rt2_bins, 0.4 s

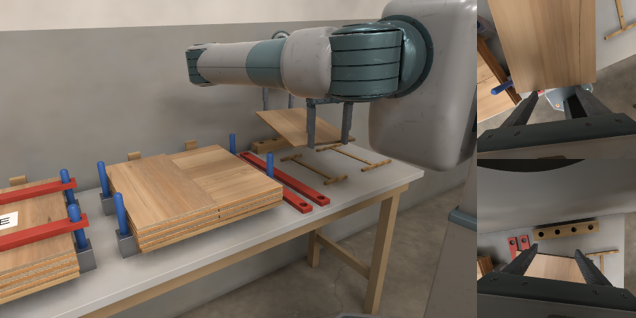R 716 -196 189, 4 -2 -100, -39 -92 0, 96. L 333 -34 186, -4 2 -100, -39 -92 0, 97. Base. Camera -237 718 524, 74 -55 -39, -60 -80 -2

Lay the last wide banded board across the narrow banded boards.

0 128 128 128 128 128 128 65 128 128 128 128 128 128 63 131 216 161
